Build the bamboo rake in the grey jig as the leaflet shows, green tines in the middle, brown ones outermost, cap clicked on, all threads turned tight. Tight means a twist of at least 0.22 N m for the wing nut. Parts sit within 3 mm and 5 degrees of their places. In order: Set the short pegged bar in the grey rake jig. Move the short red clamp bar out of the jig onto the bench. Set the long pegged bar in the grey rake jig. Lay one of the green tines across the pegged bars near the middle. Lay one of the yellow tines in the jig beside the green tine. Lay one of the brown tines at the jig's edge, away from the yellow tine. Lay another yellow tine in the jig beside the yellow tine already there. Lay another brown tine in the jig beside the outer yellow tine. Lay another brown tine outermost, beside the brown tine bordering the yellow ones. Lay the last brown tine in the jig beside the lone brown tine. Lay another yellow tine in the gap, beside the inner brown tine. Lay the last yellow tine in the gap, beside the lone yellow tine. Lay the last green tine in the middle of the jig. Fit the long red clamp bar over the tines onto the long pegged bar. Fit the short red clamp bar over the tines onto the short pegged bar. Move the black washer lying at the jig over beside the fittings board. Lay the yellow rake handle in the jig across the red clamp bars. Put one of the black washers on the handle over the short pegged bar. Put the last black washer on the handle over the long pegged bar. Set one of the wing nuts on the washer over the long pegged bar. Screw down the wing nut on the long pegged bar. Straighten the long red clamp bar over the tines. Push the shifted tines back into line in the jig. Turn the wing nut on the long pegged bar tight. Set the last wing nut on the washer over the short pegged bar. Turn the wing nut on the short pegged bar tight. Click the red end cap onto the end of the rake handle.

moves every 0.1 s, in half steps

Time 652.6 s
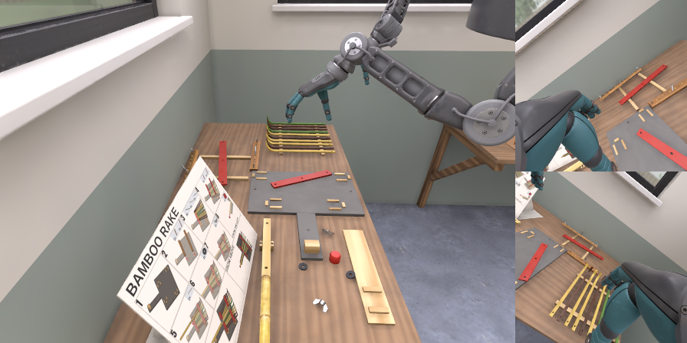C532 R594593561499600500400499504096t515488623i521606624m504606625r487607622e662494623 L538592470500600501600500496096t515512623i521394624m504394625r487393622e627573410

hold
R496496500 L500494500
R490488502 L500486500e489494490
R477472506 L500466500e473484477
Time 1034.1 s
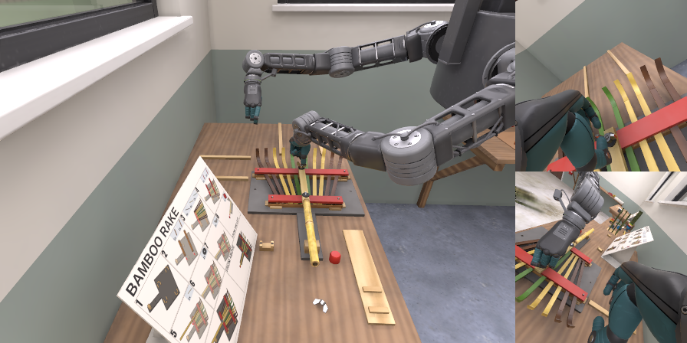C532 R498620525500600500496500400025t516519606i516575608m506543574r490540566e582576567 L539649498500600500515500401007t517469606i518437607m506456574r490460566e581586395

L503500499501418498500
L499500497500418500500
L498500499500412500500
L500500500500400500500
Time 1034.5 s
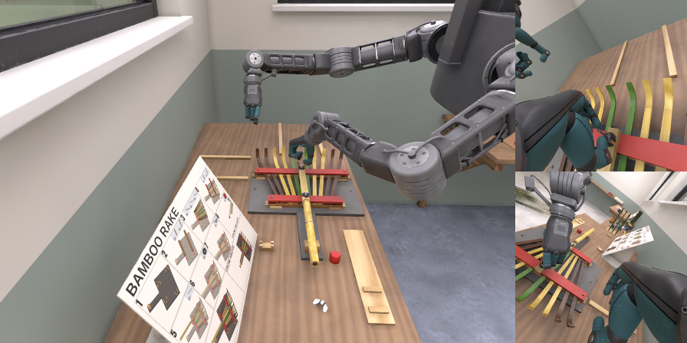C532 R498620525500600500496500400025t516519606i516575608m506543574r490540566e582576567 L539649498501600500567500426007t517469606i518437607m506456574r490460566e586594393

L502500501500390500500
L502500501499388502500e514548574
L500502500497388501500
L500510500497386501500
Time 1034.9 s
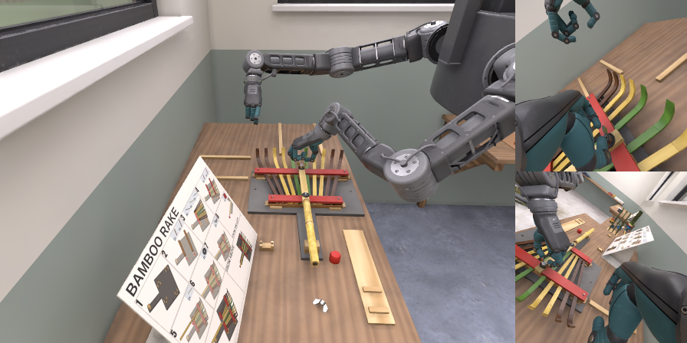C532 R498621525500600500496500400025t516519606i516575608m506543574r490540566e582576567 L540649498500600502600500494007t517469606i518437607m506456574r490460566e590604407

L502518501497396501500e514526604
L504522502497418501500e513514585
L503520499498446499500
L501516498498474499500
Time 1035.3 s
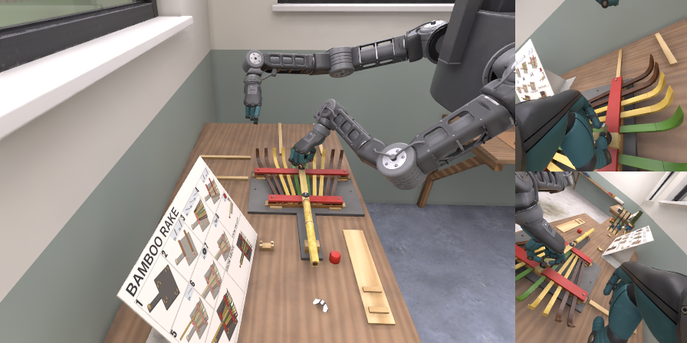C532 R498620525500600500496500400025t516519606i516575608m506543574r490540566e582576567 L540652498500600501586500551007t517469606i518437607m506456574r490460566e593609423

L501510498498500499500
L500506500498524499500
L498504499500548500500
L498502499500570500500
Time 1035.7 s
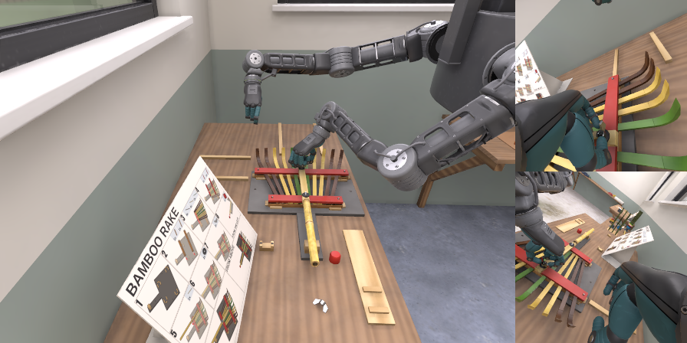C532 R498620525500600500496500400025t516519606i516575608m506543574r490540566e582576567 L540654498500600501592500539007t517469606i518437607m506456574r490460566e593609420

L499500497500588500500
L498500499500598500500
L498500499503604499500
L497500501503604499500
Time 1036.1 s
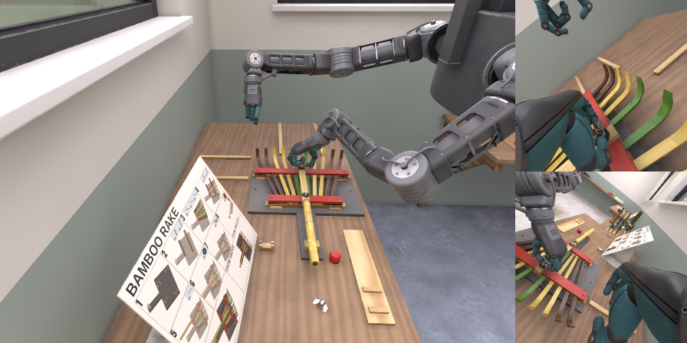C532 R498620525500600500496500400025t516519606i516575608m506543574r490540566e582576567 L540654498500600500596500474008t518469606i518437608m506456574r490460566e591604403

L497498501503602499500
L497498501500598500500e473446457
L497500501501594498500t500500501i500501501
L497500501503586499500
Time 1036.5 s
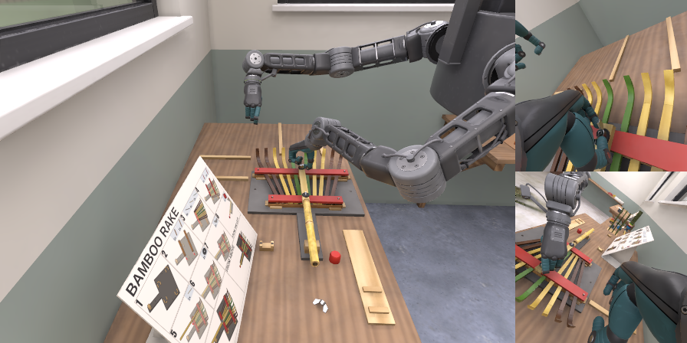C532 R498621525500600500496500400025t516519606i516575608m506543574r490540566e582576567 L539654498500600499557499418008t518469606i518436608m506456574r490460566e586594394

L497498501503580499500i500502500e470454505
L499500502501578498500t499500500e469458520
L499500502501578498500
L499500502501578498500
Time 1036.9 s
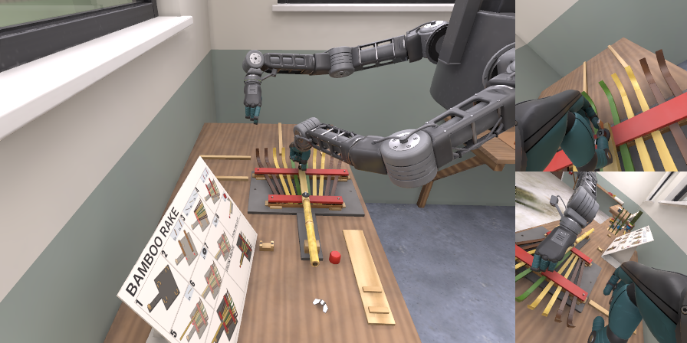C532 R498620525500600500496500400025t516519606i516575608m506543574r490540566e582576567 L539654498500600500505500400008t518469607i518437608m506456574r490460566e580587397

L499500502501586498500
L499500502500596500500t498500499
L501500503500604500500i500502499
L501500503500606500500
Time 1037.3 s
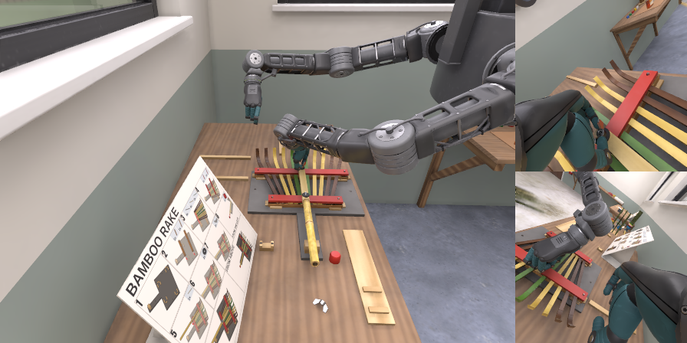C532 R498620525500600500496500400025t516519606i516575608m506543574r490540566e582576567 L539654499500600500443500418008t517469606i518437608m506456574r490460566e578587413

L501500503500602500500e489466631
L501500503500596500500
L500498500500580500500t499499500i500501499
L502498501500562500500
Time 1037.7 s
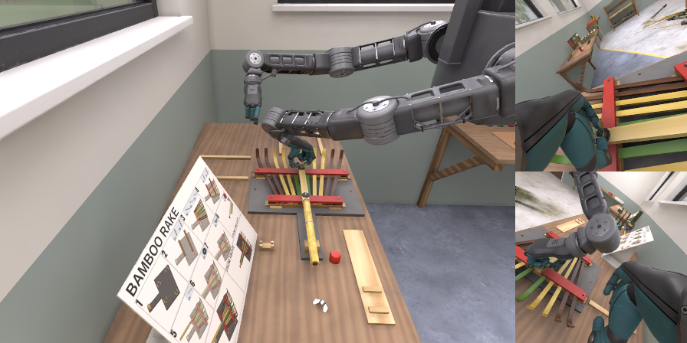C532 R498620525500600500496500400025t516519606i516575608m506543574r490540566e582576567 L540654499501600501405501470008t517469606i518437608m506456574r490460566e578581439

L500498500499538502500
hold
L500500500
hold
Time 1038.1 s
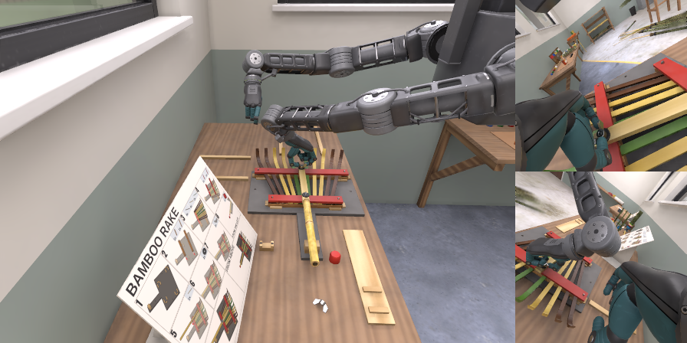C532 R498621525500600500496500400025t516519606i516575608m506543574r490540566e582576567 L540654499500600501401500486008t517469607i518437608m506456574r490460566e580580446

hold
L500498500498486499500
L498492499498466499500e483502442
L498486499500438500500
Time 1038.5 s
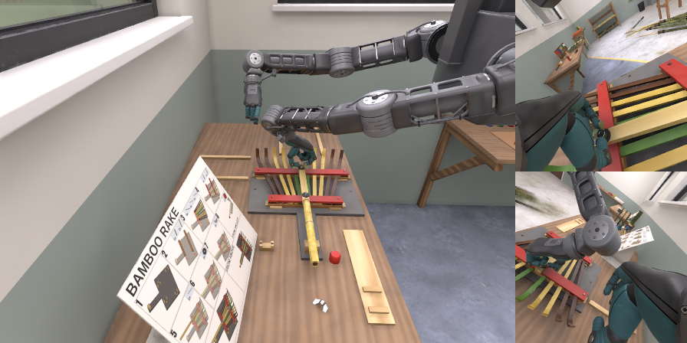C532 R498621525500600500496500400025t516519606i516575608m506543574r490540566e582576567 L540654499500600500403500475007t517469607i518438607m506456574r490460566e578580442

L496482498499416502500
L497482496500402500500t501500500i500500501
L499484497500398500500e505514366
L499488497503396499500i500499500e512506376
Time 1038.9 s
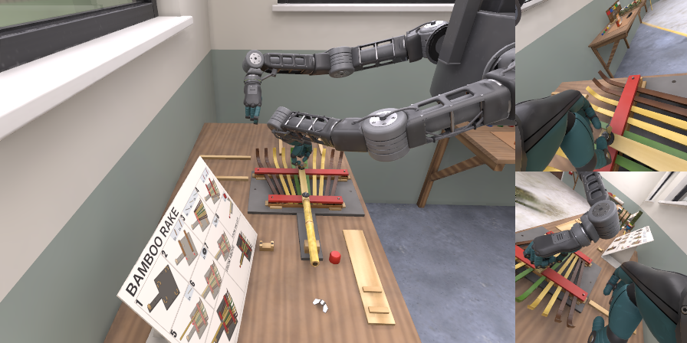C532 R498620525500600500496500400025t516519606i516575608m506543574r490540566e582576567 L539650499500600499437499422007t517469606i518437608m506456574r490460566e576584415

L499492497502396501500e514496393
L501496498502404501500e515492413
L500498500502416501500
L500500500503422499500
